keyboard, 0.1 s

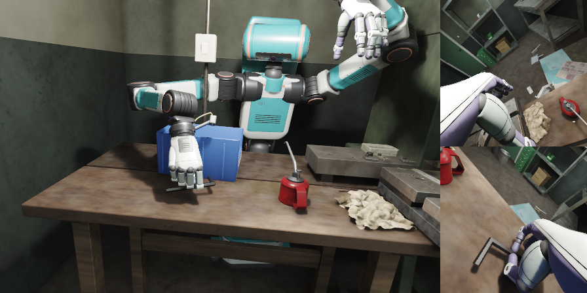R -52 299 596, 4 99 12, 24 11 -97, 0, tips 18 38 104, 22 55 103, 7 33 70, -8 28 64, -17 31 56. L 303 -47 645, 0 100 0, -8 0 100, 93, tips 15 10 122, 21 -103 119, 4 -105 123, -13 -106 119, -28 -102 98. Camera 1036, 2 29 96, 100 -5 0

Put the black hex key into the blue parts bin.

R> r4
